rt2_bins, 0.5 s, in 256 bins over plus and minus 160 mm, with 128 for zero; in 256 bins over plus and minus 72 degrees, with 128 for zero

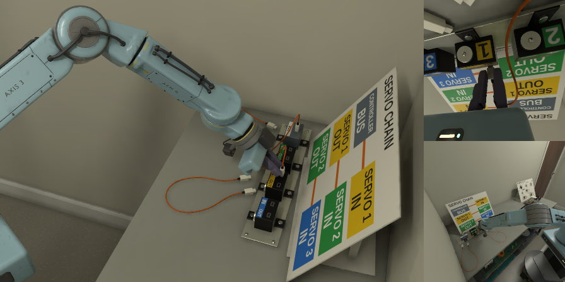R 712 -277 66, 34 -63 -70, 88 48 0, 12. Camera 96 -732 855, 49 54 -69, 74 -68 -1

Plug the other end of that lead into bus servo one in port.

0 128 128 126 128 128 128 255
